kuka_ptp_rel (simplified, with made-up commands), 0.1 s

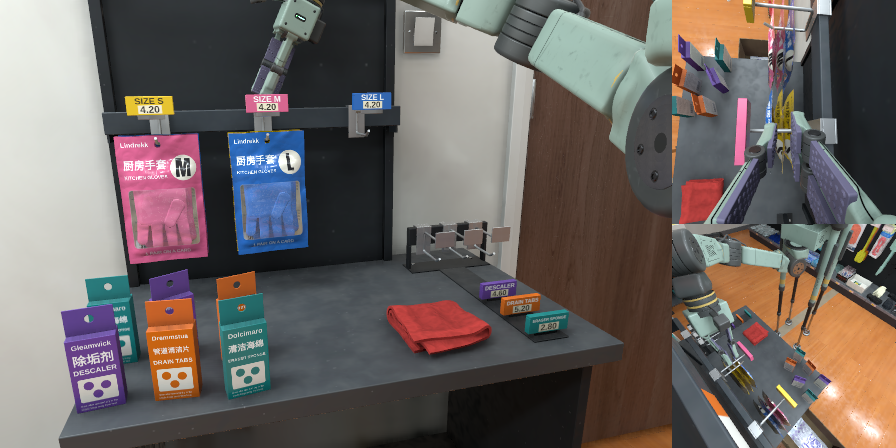R joints 29 108 -70 67 109 -91 145, 841 159 1079, 18 40 -90, 98 -19 11, 14. Torso joints 604. Base. Camera 48 404 1056, 88 -41 -26, -43 -90 -2

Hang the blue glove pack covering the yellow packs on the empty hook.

PTP_REL {A1 2.64, A2 -0.54, A3 0.78, A4 1.76, A5 0.37, A6 -0.41, A7 -0.68}
